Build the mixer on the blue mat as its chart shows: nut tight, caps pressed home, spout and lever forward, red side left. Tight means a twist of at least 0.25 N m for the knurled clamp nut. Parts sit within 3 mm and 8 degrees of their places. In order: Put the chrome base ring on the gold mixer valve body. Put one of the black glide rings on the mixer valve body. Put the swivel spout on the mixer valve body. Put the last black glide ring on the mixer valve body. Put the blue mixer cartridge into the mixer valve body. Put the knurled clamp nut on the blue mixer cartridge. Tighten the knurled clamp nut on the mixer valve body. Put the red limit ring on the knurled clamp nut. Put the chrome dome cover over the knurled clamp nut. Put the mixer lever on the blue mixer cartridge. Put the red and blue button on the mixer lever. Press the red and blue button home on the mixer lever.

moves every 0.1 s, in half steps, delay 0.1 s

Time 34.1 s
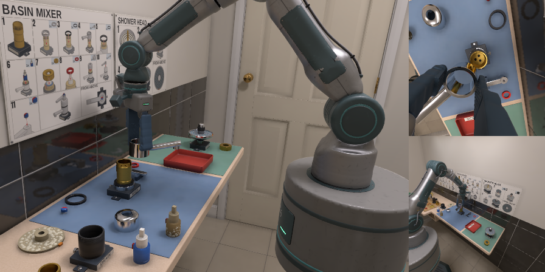C517 R456586486500600500442500582057e536468472

R469508500500550500500
R483512499500532500500
R492506499
R498498499499504502500
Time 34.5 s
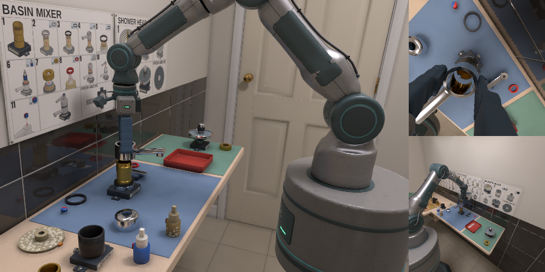C517 R449589486500600501472500596057e530474472

R502496499
R504496499498500499500
hold
hold
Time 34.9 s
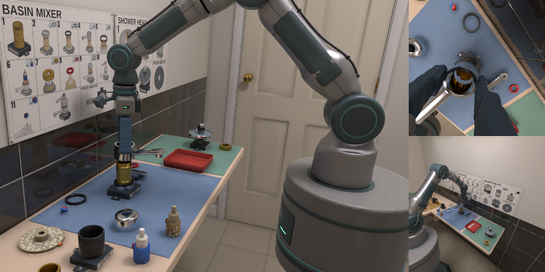C517 R449589486500600500472500596057e530474472

hold
R502500499
R501504496501502498500
R501508496
R501506496500502500500
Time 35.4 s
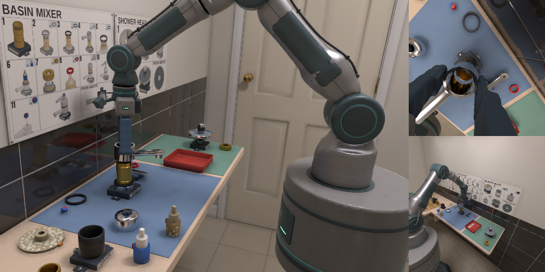C517 R449590485501600500473500596057e529475472

R501506498
R502504499
R502506501
R502506501
